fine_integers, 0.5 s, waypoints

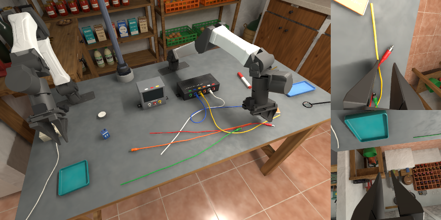R 450 -312 154, 76 -2 -64, 0 100 -3, 19. L 644 439 39, 37 -3 -93, 90 -26 36, 28. Camera 873 -115 599, -63 26 -73, 44 90 -6
44960,-31209,15358,-183,22717,-314,1933,64394,43915,3873,22770,17371,4099,2758

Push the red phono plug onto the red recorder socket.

44949,-31230,15344,-180,22730,-322,1933,64633,43929,3471,22884,17252,4062,2358
